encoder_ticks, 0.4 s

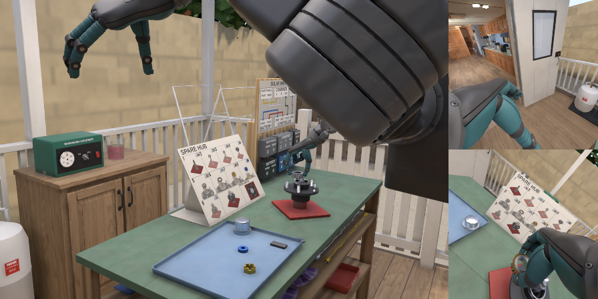R joints 63 65 -76 98 68 -46 15, 589 -314 1050, -1 0 -100, 93 37 -1, 40, tips 15 19 124, 23 73 125, 6 74 125, -10 42 56. L joints 74 119 -35 133 80 -94 103, 336 520 1424, 48 -5 -88, -18 -98 -5, 96, tips 15 12 123, 21 -106 124, 4 -106 125, -13 -107 122. Torso joints 576. Base. Camera -222 785 1421, 73 -65 -21, -67 -75 2
2770,2784,1186,3163,2827,1523,2223,40,15,19,124,23,73,125,6,74,125,-10,42,56,2886,3399,1647,3559,2958,984,3221,96,15,12,123,21,-106,124,4,-106,125,-13,-107,122,576,0,0,2048

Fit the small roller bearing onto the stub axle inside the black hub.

2769,2782,1212,3045,2862,1527,2195,25,16,32,122,23,67,124,6,68,123,-10,42,56,2886,3400,1647,3559,2958,984,3221,96,15,12,123,21,-106,124,4,-106,125,-13,-107,122,576,0,0,2048
